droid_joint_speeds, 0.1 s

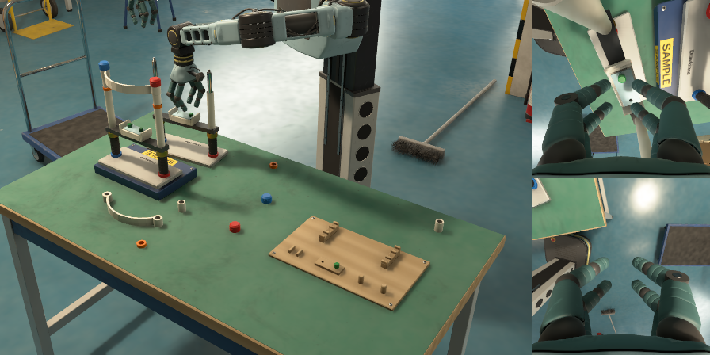R joints 115 84 -107 91 93 -98 80, 429 -500 1050, 0 0 -100, 29 -96 0, 29, tips 18 -23 131, 19 23 131, -19 23 131, -19 -22 131. L joints 92 -2 -107 74 -84 74 88, 451 -77 912, 0 1 -100, 97 22 0, 27, tips 19 22 131, 19 -22 131, -19 -21 131, -19 22 131. Torso joints 727. Base. Camera 1123 1674 1787, -41 -75 -52, -88 48 0

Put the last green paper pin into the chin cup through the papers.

[0.00, 0.00, 0.00, 0.00, 0.00, 0.00, 0.00, 0.74, 0.000, 0.000, 0.000, 0.000, 0.000, 0.000, 0.000, 0.000, 0.000, 0.000, 0.000, 0.000, 0.43, 0.12, 0.35, 0.14, 0.30, 0.44, 0.00, 0.75, 0.000, 0.000, 0.000, 0.000, 0.000, 0.000, 0.000, 0.000, 0.000, 0.000, 0.000, 0.000, 0.000, 0.000, 0.000, 0.00]
